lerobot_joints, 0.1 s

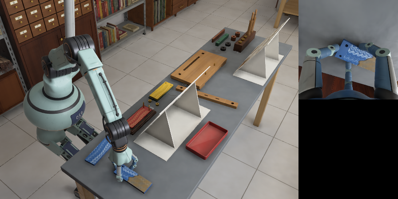R joints 34 39 83 8 49 -22, 455 -324 14, 1 -1 -100, 96 -29 1, 57, tips 0 -34 146, 33 19 146, -33 19 146. Torso joints 195. Base. Camera 813 -952 1004, -27 72 -64, 94 34 -1
{"j1.pos": 34.0, "j2.pos": 38.9, "j3.pos": 83.3, "j4.pos": 7.7, "j5.pos": 48.9, "j6.pos": -21.8, "grip.pos": 40, "thumb_x.pos": 0.0, "thumb_y.pos": -33.7, "thumb_z.pos": 145.6, "index_x.pos": 32.9, "index_y.pos": 19.2, "index_z.pos": 146.0, "middle_x.pos": -32.7, "middle_y.pos": 19.4, "middle_z.pos": 146.2, "t1.pos": 195.1, "forward.pos": 0.0, "left.pos": 0.0, "turn_left.pos": 0.0}

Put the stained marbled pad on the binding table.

{"j1.pos": 34.0, "j2.pos": 38.9, "j3.pos": 83.2, "j4.pos": 7.5, "j5.pos": 48.9, "j6.pos": -21.6, "grip.pos": 31, "thumb_x.pos": 0.0, "thumb_y.pos": -33.0, "thumb_z.pos": 145.4, "index_x.pos": 30.7, "index_y.pos": 18.5, "index_z.pos": 145.5, "middle_x.pos": -30.0, "middle_y.pos": 18.9, "middle_z.pos": 145.7, "t1.pos": 195.0, "forward.pos": -0.2, "left.pos": -0.2, "turn_left.pos": 0.0}
